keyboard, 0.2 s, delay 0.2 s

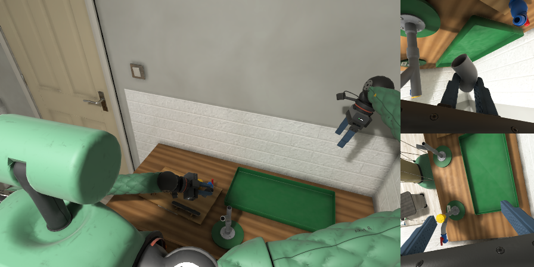R 518 607 782, -36 93 -6, 37 20 91, 110. L 20 905 795, 84 50 21, -1 -37 93, 24. Camera 1854, -1 59 80, 100 2 0

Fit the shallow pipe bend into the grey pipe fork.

L> d3 r16 s19 i4 e6 l4 x24
